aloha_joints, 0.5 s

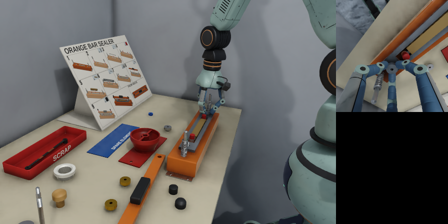R joints 18 20 125 7 26 -49, 341 -124 76, -1 0 -100, 91 41 -1, 19, tips 0 -18 146, 16 8 146, -15 9 146. Torso joints 212. Base. Camera 51 748 437, 42 -82 -38, -88 -48 7
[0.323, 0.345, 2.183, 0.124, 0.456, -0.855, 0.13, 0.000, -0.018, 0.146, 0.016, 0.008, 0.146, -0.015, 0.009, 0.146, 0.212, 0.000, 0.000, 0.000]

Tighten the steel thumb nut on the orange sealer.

[0.323, 0.345, 2.183, 0.126, 0.456, -0.849, 0.19, 0.000, -0.022, 0.146, 0.020, 0.011, 0.146, -0.019, 0.011, 0.147, 0.212, 0.000, 0.000, 0.000]
